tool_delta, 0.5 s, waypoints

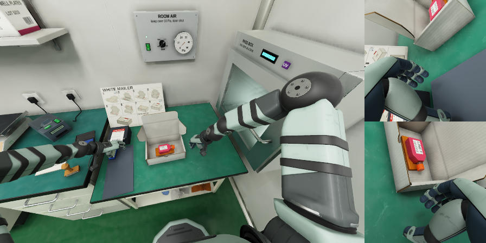R 79 579 352, 13 99 -11, -72 17 67, 44, tips 13 11 104, 17 68 105, 3 68 105, -11 69 102. L -366 618 359, -8 98 17, -75 6 -66, 63, tips 13 -2 104, 18 -77 105, 3 -77 105, -10 -77 102. Base. Camera 1492, 0 72 70, 100 0 0

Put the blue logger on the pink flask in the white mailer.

R500500500500500500501t500499500i500500500m500500500r500500500 L452525526509492561501t500500500i500500500m500500500r500500500 B500500500
